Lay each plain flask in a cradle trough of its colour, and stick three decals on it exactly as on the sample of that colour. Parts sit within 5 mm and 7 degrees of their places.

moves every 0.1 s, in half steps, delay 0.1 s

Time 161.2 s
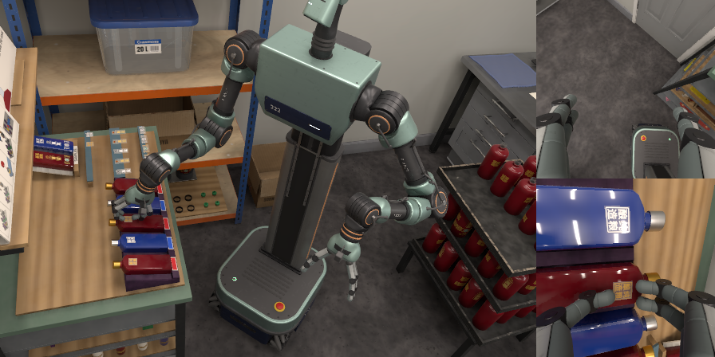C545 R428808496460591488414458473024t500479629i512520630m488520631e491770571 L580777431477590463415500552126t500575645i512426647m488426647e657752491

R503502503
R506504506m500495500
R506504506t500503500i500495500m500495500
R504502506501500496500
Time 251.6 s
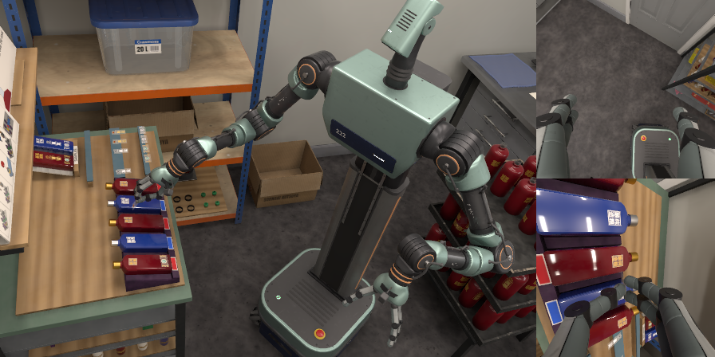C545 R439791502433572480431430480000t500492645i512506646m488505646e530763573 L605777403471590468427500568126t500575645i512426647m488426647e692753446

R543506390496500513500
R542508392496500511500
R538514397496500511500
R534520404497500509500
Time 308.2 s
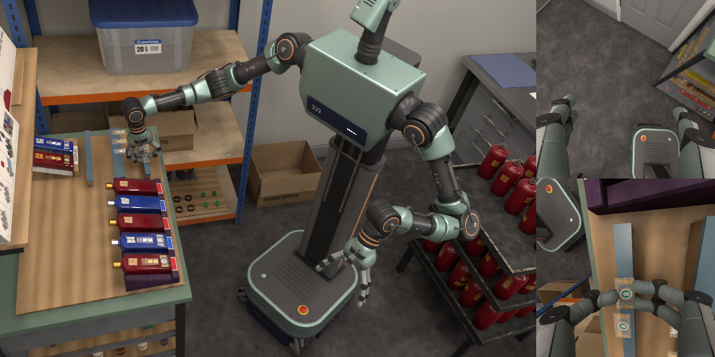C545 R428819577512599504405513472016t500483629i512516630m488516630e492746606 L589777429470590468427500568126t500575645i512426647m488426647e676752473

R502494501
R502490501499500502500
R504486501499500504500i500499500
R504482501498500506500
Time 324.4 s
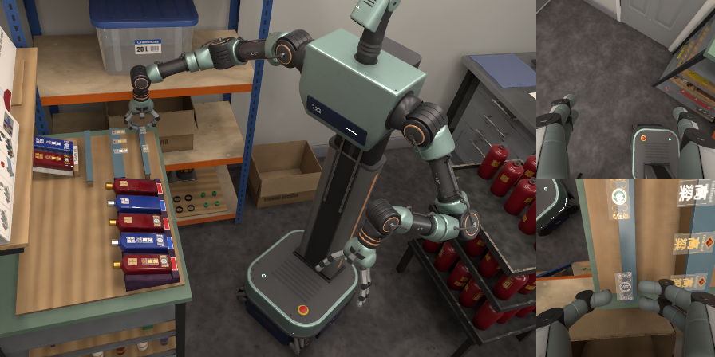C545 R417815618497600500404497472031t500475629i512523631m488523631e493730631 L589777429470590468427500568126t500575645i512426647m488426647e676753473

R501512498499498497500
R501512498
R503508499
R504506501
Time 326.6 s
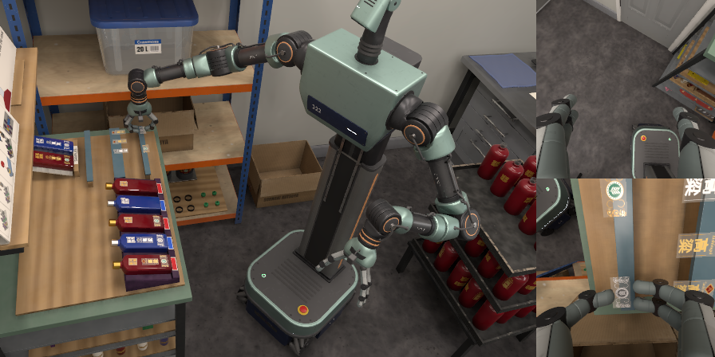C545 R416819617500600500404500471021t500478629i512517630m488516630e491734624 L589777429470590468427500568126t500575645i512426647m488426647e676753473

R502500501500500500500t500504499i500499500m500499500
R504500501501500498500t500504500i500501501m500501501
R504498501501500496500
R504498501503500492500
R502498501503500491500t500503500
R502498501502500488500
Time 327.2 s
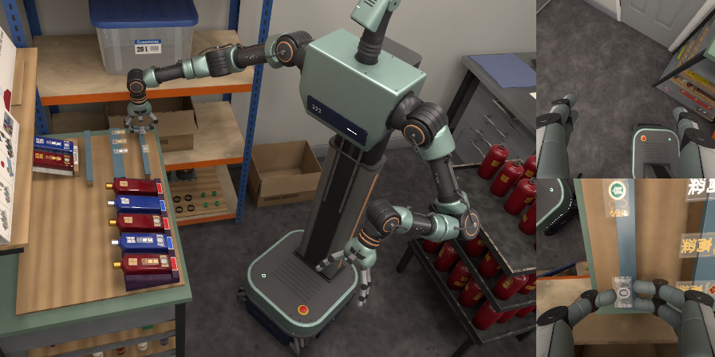C545 R417819617503600501404503471019t500480630i512517630m488517630e490734622 L589777429470590468427500568126t500575645i512426647m488426647e676753473

R502496501502500488500t500503499m500501501
R504496499503500491500t500503498i500501501
R504494499t500503497m500502501
R504494499501500496500
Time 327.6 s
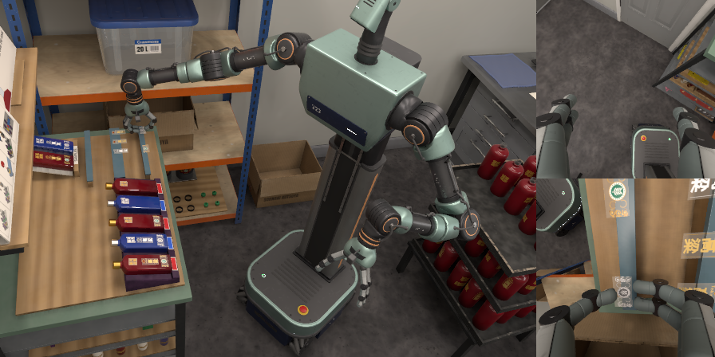C545 R417819617510599502405510472019t500481632i512517630m488517630e486734615 L589777429471590468427500568126t500575645i512426647m488426647e676753473

Rt500502497
R503496499m500499500
Rt500500499m500499500
Rt500499500
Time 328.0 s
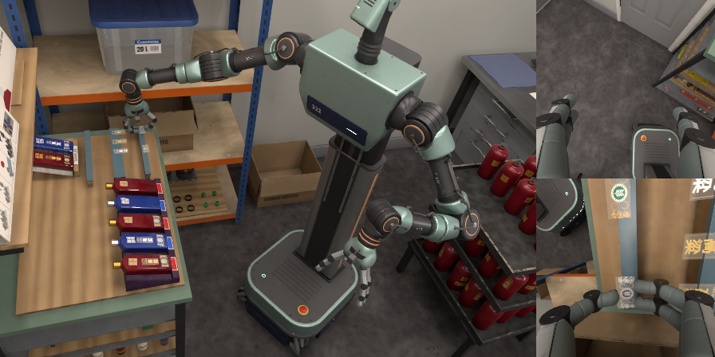C545 R417818617512599503405513472017t500484628i512518631m488518631e485734613 L589777429470590468427500568126t500575645i512426647m488426647e676752473

hold
Rt500498501
R500498500t500499501i500499499m500499499
R497498501501500498500t500500501i500498499
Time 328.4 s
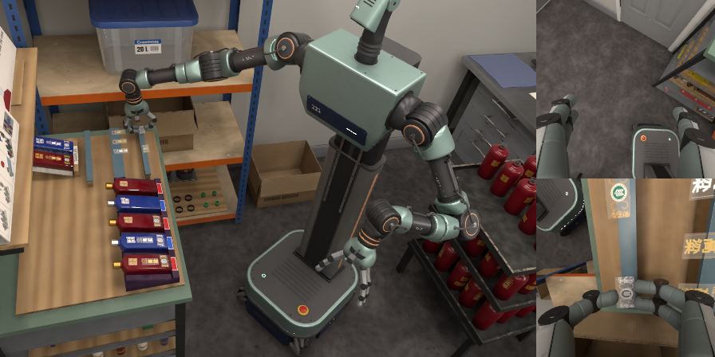C545 R417818617512599503405513472018t500483628i512518631m488517631e485734613 L589777429470590468427500568126t500575645i512426647m488426647e676752473

R496498499
R497498497501500498500m500499500
hold
R503498499499500502500
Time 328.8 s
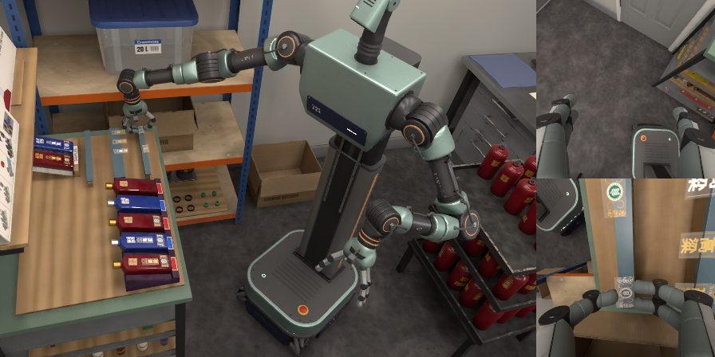C545 R416818617513599504405514472017t500483629i512516630m488517630e482732608 L589777429471590468427500568126t500575645i512426647m488426647e676752473

R504498501499500504500t500501500
hold
R502496501
R501494498
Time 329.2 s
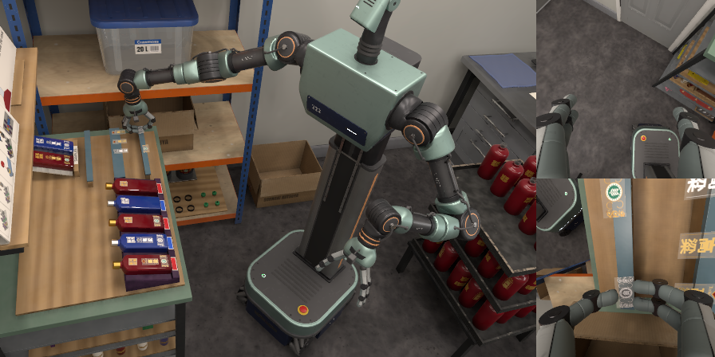C545 R416819617512599503405513472016t500483629i512516630m488516630e483733610 L589777429470590468427500568126t500575645i512426647m488426647e676752473

R503492499499500502500
R504490501
R503484503499500504500
R503478503498500506500
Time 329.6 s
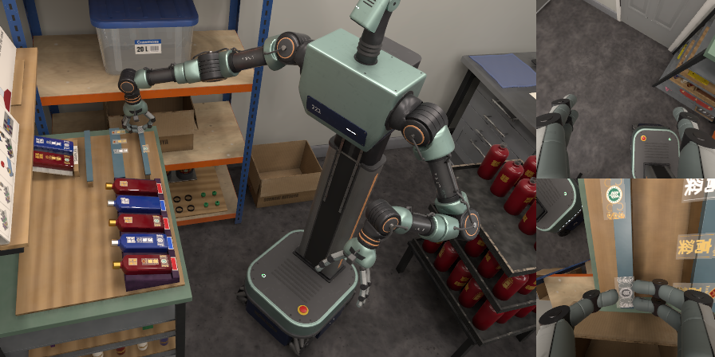C545 R416818617511599503405512472016t500483629i512516630m488516630e484733612 L589777429471590468427500568126t500575645i512426647m488426647e676752473

R506480502
R504488499499500502500
hold
hold
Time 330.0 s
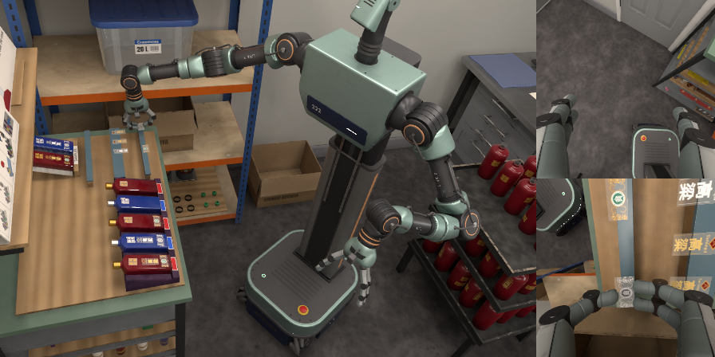C545 R416814617509600502405509471016t500483629i512516630m488516630e487733619 L589777430470590468427500568126t500575645i512426647m488426647e676752473

hold
R508480484499500502500
R515464461499500504500
R526458433497500508500
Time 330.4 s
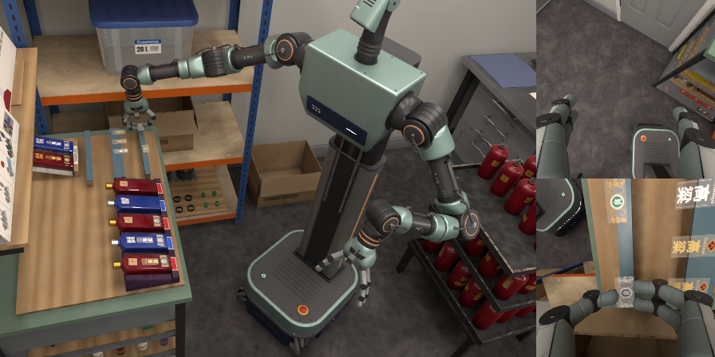C545 R416813616508600502405509472016t500483629i512516630m488516630e488733620 L588777429471590468427500568126t500575645i512426647m488426647e676752473

R534464410497500509500
R539470395497500509500
R538476391496500511500
R540482385494500511500
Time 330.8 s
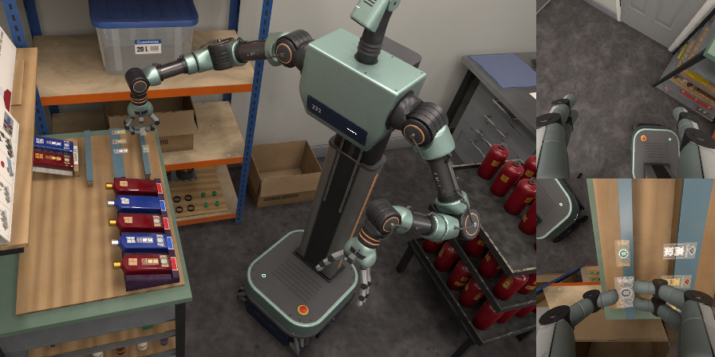C545 R422806599502600501404502471016t500483629i512516630m488516630e492730629 L589777430470590468427500568126t500575645i512426647m488426647e676753473

R540486387494500513500
R538488386495500515500
R540490387495500515500i500499500
R537492388496500513500
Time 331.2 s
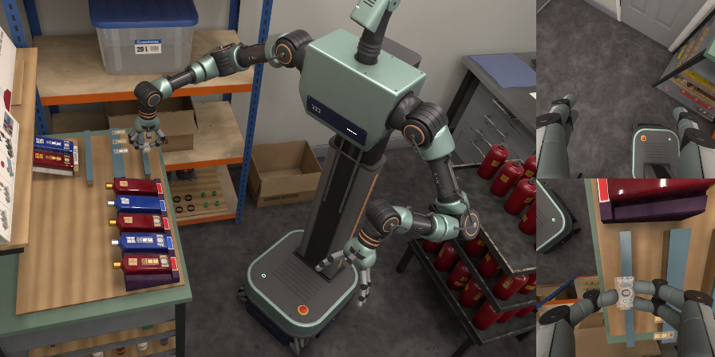C545 R430803575492600498405492471016t500483629i512516630m488516630e496737627 L589777429471590468427500568126t500575645i512426647m488426647e676753473

R537496388496500513500m500499500
R538500386496500513500
R537504388496500513500
R535508387496500513500
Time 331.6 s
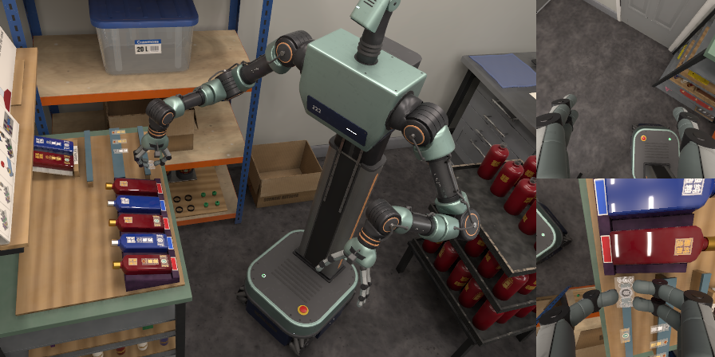C545 R438803551483598495406482472016t500483629i512516631m488516630e502752612 L589777429471590468427500568126t500575645i512426647m488426647e676753473

R530512396496500511500
R526520410497500509500
R516526432
R506530456501500504500
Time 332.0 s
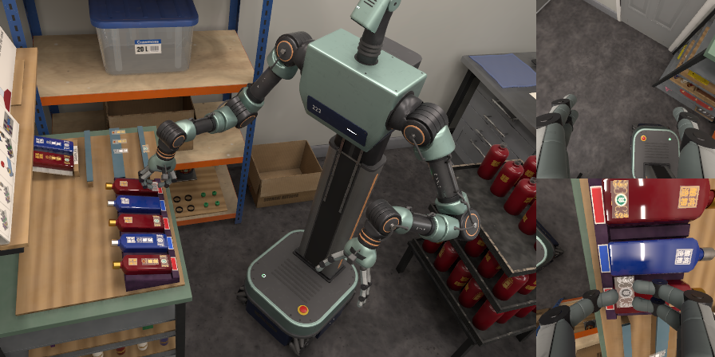C545 R445806528475596492407474473016t500483629i512516631m488515630e513764590 L589777429470590468427500568126t500575645i512426647m488426647e676752473

R500530475
R497526489499500502500
R497520497
R497514501
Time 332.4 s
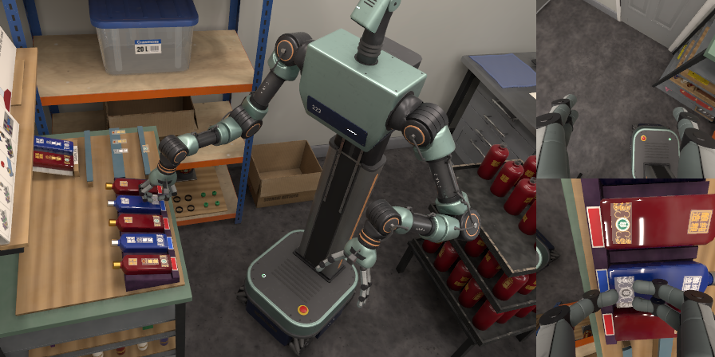C545 R445812521473596493408472473016t500483629i512516631m488515630e516765582 L589777429470590468427500568126t500575645i512426647m488426647e676752473

R497510501
hold
hold
R501498503
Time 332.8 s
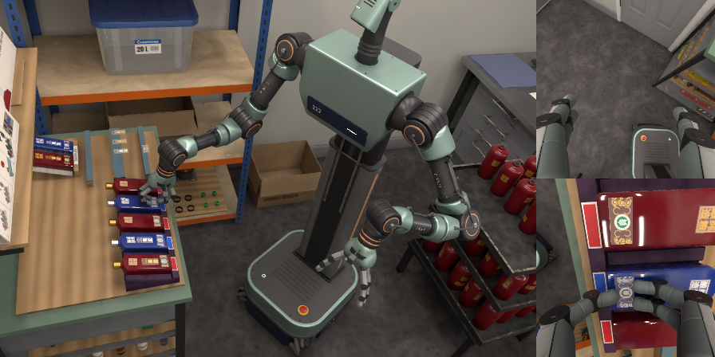C545 R444815521473596492408472473016t500483629i512516631m488515630e517765582 L589777429470590468427500568126t500575645i512426647m488426647e676752473

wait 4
R499500504
hold
R501498503
hold
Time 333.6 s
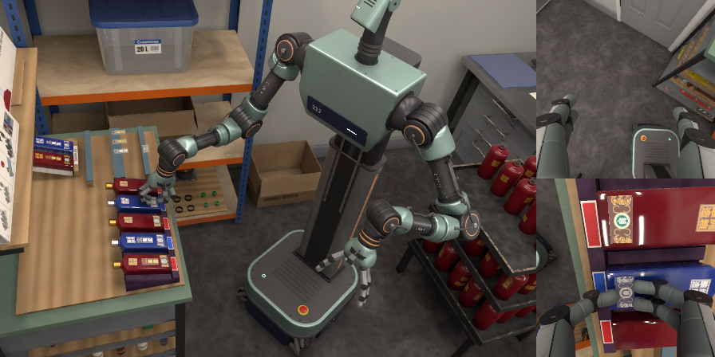C545 R444815521473596492408472473016t500483629i512516631m488515630e516765582 L589777429470590468427500568126t500575645i512426647m488426647e676752473

hold
R500498500
Rt500499500i500501500m500502500
R497498501t500497500i500502500m500503500
R497498501497500501500i500503500m500504500
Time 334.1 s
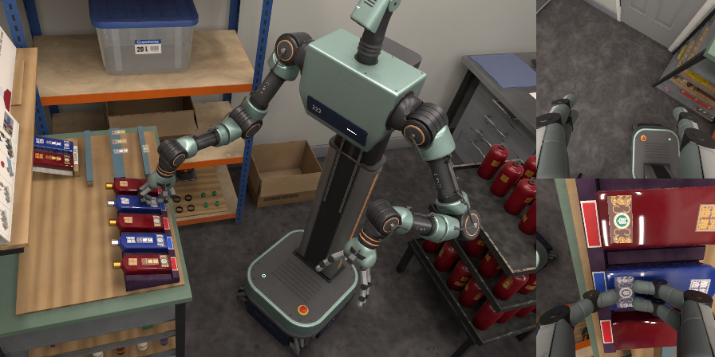C545 R444815521473596492408472473016t500483629i512516631m488515630e516765582 L589777429470590468427500568126t500575645i512426647m488426647e676752473

R499498502498500506500t500497500
R503496503497500509500
R505496504494500517500
R506496502492500523500
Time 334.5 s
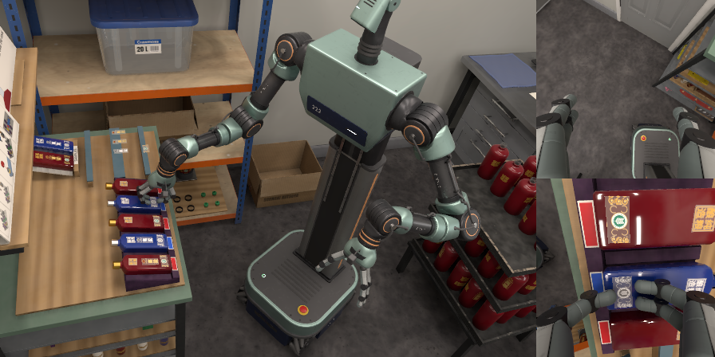C545 R444815521469595491409468473022t500480629i512519631m488519630e518766583 L589777429470590468427500568126t500575645i512426647m488426647e676752473

R504496501
R501498503498500506500t500499501
R497498501
hold
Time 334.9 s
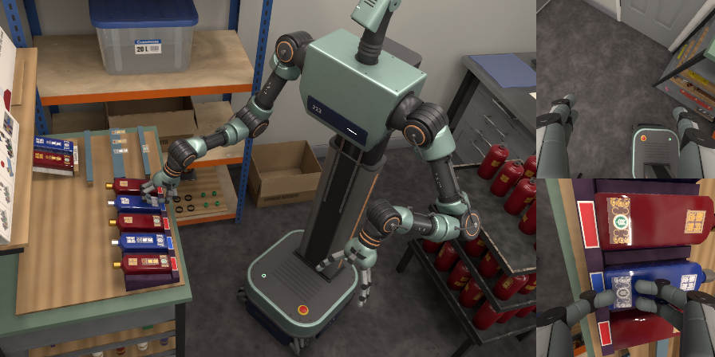C545 R444814521460591488413458474023t500479629i512519631m488519630e522768586 L589777429470590468427500568126t500575645i512426647m488426647e676752473

hold
R499494502504500495500t500499500i500502500m500501500
R499490502505498491500
R501488503504498489500t500499500i500501500
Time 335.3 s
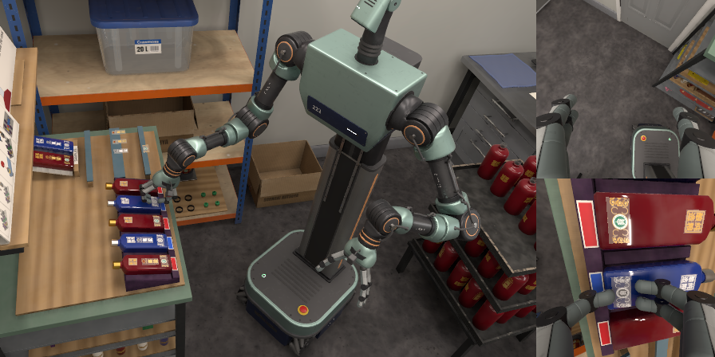C545 R444814521461591488412459474024t500479630i512520631m488519630e522767586 L589777429470590468427500568126t500575645i512426647m488426647e676752473

R509492505503498491500t500499500
R508492503502500494500
hold
hold
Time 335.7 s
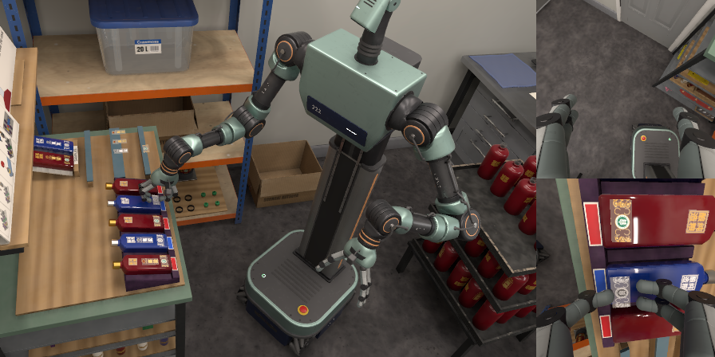C545 R445812522467594490410466472026t500477630i512521631m488520630e519766584 L589777429470590468427500568126t500575645i512426647m488426647e676752473

hold
Rt500501505
Rt500511506
hold
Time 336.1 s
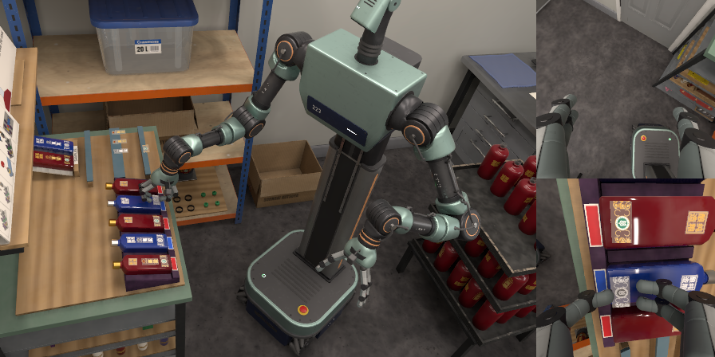C545 R445812522467594491410466472026t500477631i512521631m488520630e519766584 L589777429470590468427500568126t500575645i512426647m488426647e676752473

R501498503
hold
hold
hold
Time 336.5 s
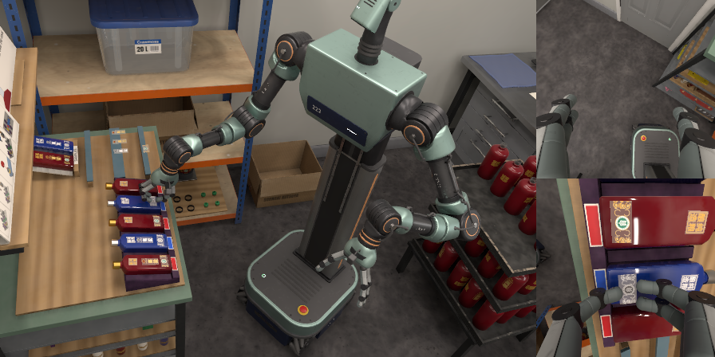C545 R445812522467594490410466472016t500488636i512521631m488520630e519766584 L589777429470590468427500568126t500575645i512426647m488426647e676752473

hold
hold
R501502503
R501504503
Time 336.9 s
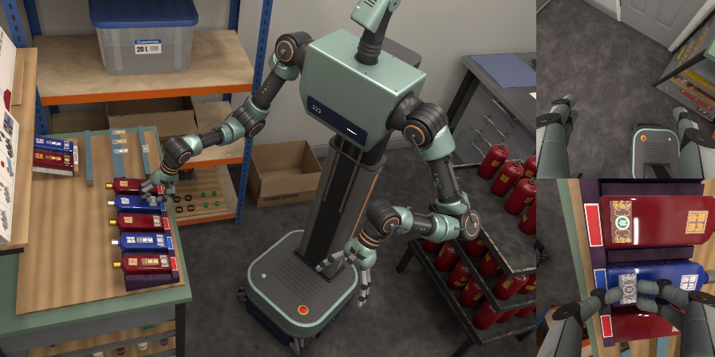C545 R445812522467594490410466472015t500488636i512521631m488520630e519766584 L589777429470590468427500568126t500575645i512426647m488426647e676752473

R503506503
R506504502
hold
R504500501498500499500
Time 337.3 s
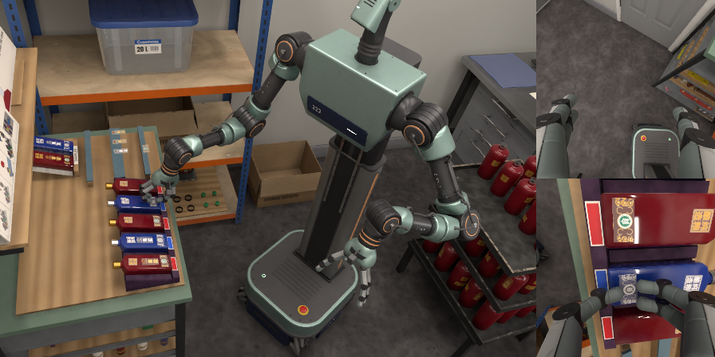C545 R445813522467594491410466472014t500489635i512521631m488520630e520767585 L589777429470590468427500568126t500575645i512426647m488426647e676752473

hold
hold
hold
Ri500491503m500491503
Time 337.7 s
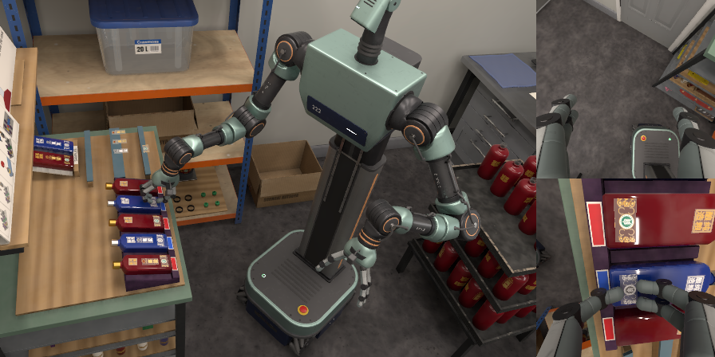C545 R446814522467594490410466472015t500489635i512521631m488520630e520767585 L589777429470590468427500568126t500575645i512426647m488426647e676752473

R499498502
Ri500491503m500491503
Ri500491502m500491502
Ri500491502m500491502
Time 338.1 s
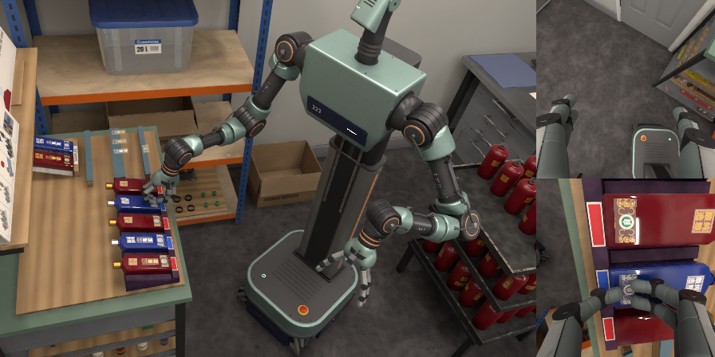C545 R446814522467594490410466472008t500488636i512514634m488514633e520767585 L589777429470590468427500568126t500575645i512426647m488426647e676752473

Ri500492502m500492502
Ri500496503m500496503
Ri500500504m500500504
Ri500501505m500503505
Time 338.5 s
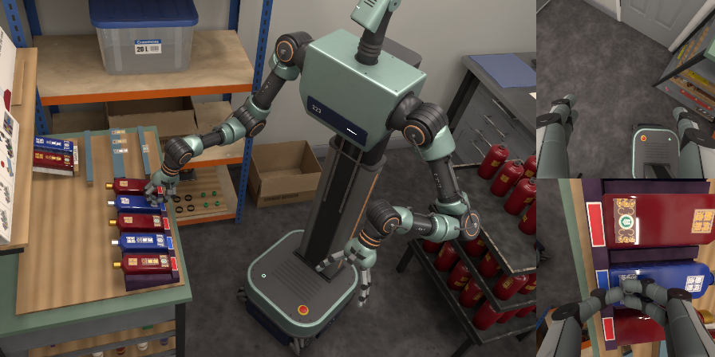C545 R446813522467594490410466472000t500488636i512504637m488504637e520767585 L589777429470590468427500568126t500575645i512426647m488426647e676752473

Rm500503505
Ri500503505m500505505
Ri500507506m500508506
R501504503501500498500i500511506m500511506
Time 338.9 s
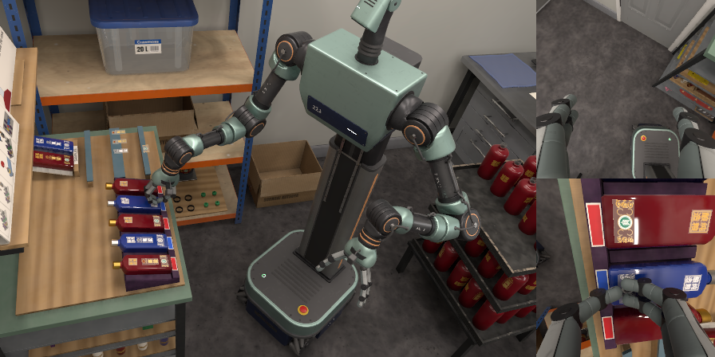C545 R445813522467594490410465473000t500487637i512502639m488502639e520767585 L589777429470590468427500568126t500575645i512426647m488426647e676752473

R499506502502500494500i500516507m500515507
R497508501504500489500
R497508501504500489500i500510506m500509506
R496512501503500492500i500509505m500509505
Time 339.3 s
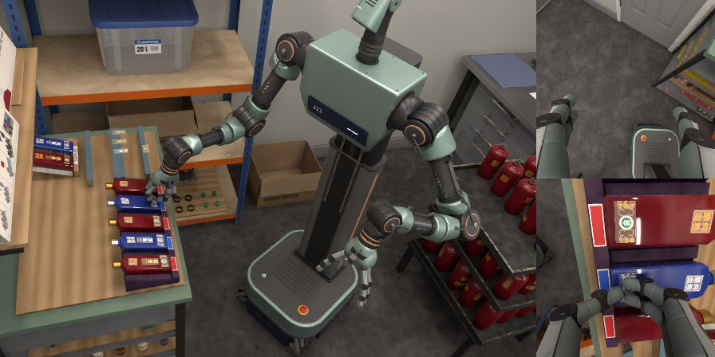C545 R446813522470595491409469472001t500488636i512506641m488506641e518766584 L589777429470590468427500568126t500575645i512426647m488426647e676752473

Ri500509505m500508505
Ri500510505m500510505
R499514504
R503516505i500511505m500511505
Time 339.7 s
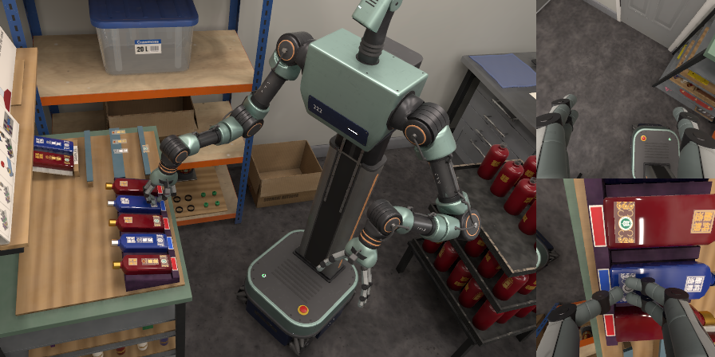C545 R446812522473596492408471472003t500488636i512508643m488508643e517765583 L589777429470590468427500568126t500575645i512426647m488426647e676753473

R504516506
R505514504
R503506503502500494500
R501498504504500489500
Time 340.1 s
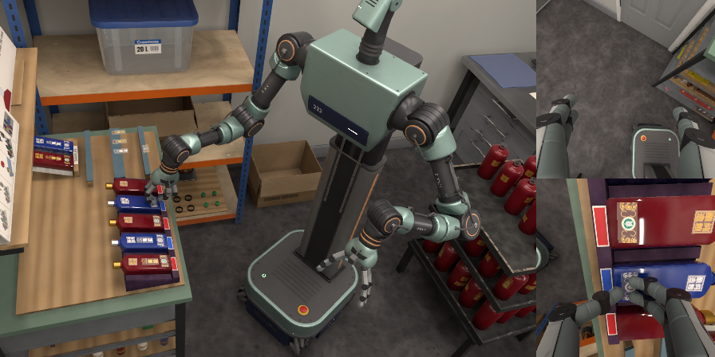C545 R447812522472596492408471472007t500488636i512512645m488512645e518766584 L589777429470590468427500568126t500575645i512426647m488426647e676753473

R493486502506500483500i500499502m500499502
R488474498506500481500i500497502
R492478499503500486500i500495500m500496500
R499488502i500498499m500498499
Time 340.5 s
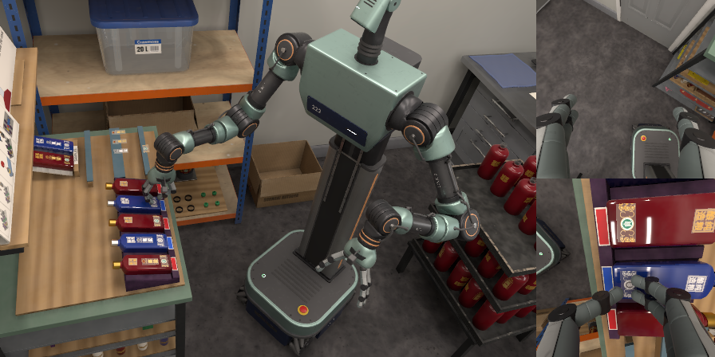C545 R446809522482598495406482471009t500488636i512515648m488514647e512763580 L589777429471590468427500568126t500575645i512426647m488426647e676753473

hold
hold
R511504497501500496500m500501500
R517512493503502492500
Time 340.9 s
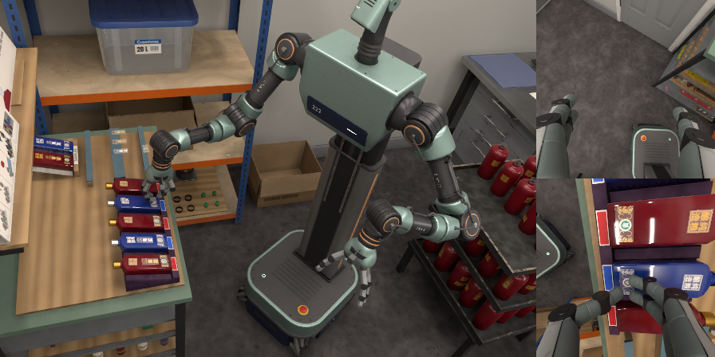C545 R446808522485599495406484471007t500488636i512512647m488512647e511762580 L589777429470590468427500568126t500575645i512426647m488426647e676752473

R515514494503502492500
R507514498
R503512499501500498500
R500512500
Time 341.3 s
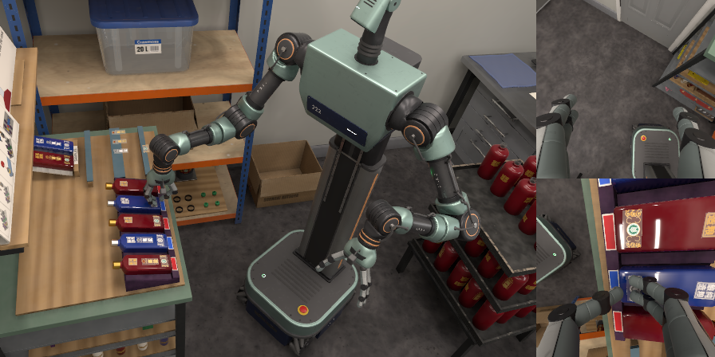C545 R448811521489599497405489472007t500488636i512512647m488513647e512762578 L589777429470590468427500568126t500575645i512426647m488426647e676752473

Ri500502500
Ri500503501m500502501
R503500503i500505502m500503502
R507490504i500506503m500504503
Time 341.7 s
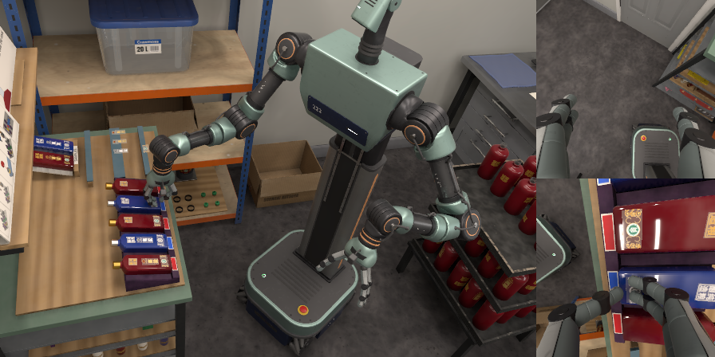C545 R448811521489599497405489472006t500488636i512512646m488512646e511762577 L589777429470590468427500568126t500575645i512426647m488426647e676752473

R507480504i500506503m500504503
R508472503i500501501m500501501
R509472503i500497499m500498499
R507478504i500496498m500497498
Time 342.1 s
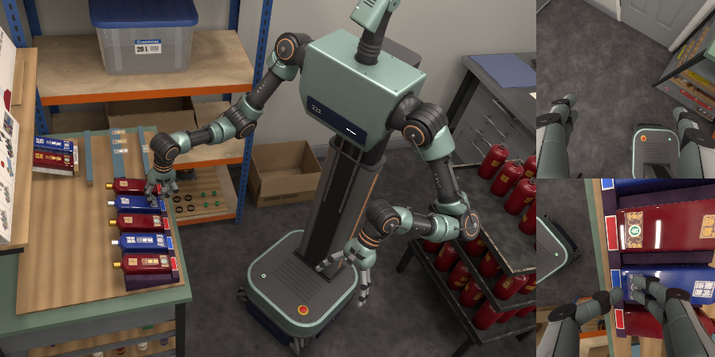C545 R449808521490599497405489472011t500488636i512517649m488516649e512762578 L589777429470590468427500568126t500575645i512426647m488426647e676752473

R503486503
hold
hold
hold
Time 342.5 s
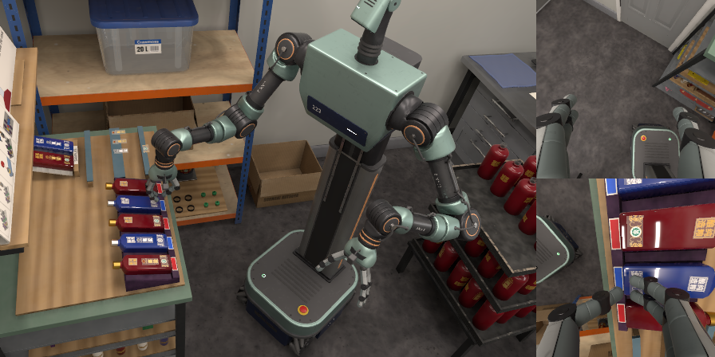C545 R450805521490599497405489472008t500488636i512514647m488513647e511762578 L589777429470590468427500568126t500575645i512426647m488426647e676752473

R501486522t500485503i500515499m500515499
R500476544501500498500t500482499i500518484m500519484
R497478573t500484493i500516484
R491488592499500496500i500508487m500508487
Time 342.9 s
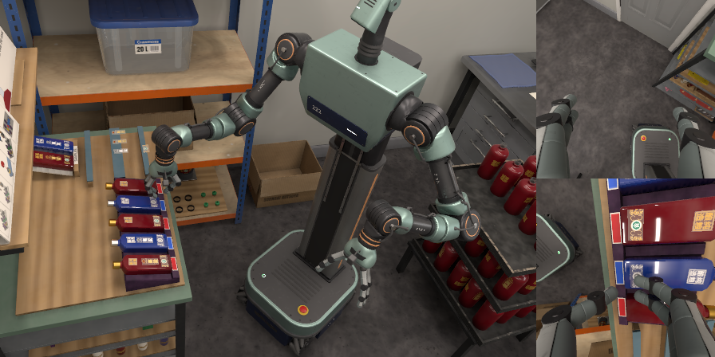C545 R450803525490599498405490472027t500478637i512522643m488522643e510762583 L589777429470590468427500568126t500575645i512426647m488426647e676752473

R486496607t500498495i500497496m500497496
R483502608502500494500m500494499
R482508610502498494500t500501500i500495500
R481514608502498494500t500501501i500499499m500499499
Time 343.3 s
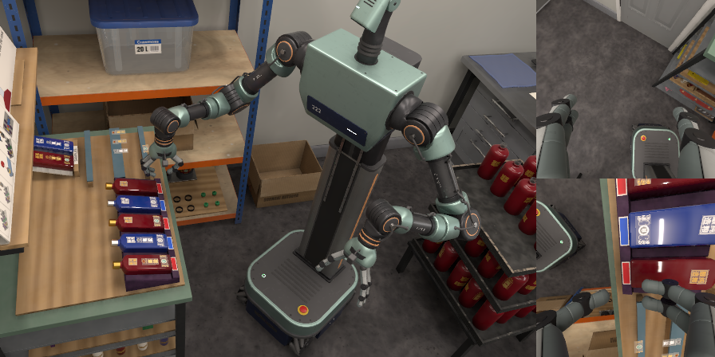C545 R447802546493600498404493472037t500472629i512526631m488526631e504756606 L589777429470590468427500568126t500575645i512426647m488426647e676752473

R483518602502500494500t500504500i500499500m500499500
R485524596
R488530574501500498500
R493530553
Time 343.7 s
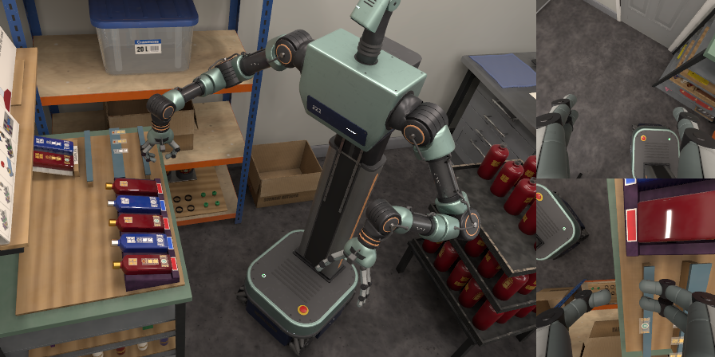C545 R443805565496600499404496471033t500474630i512524631m488524631e500742626 L589777429470590468427500568126t500575645i512426647m488426647e676752473

R498518525
R501506511
R502500501
hold
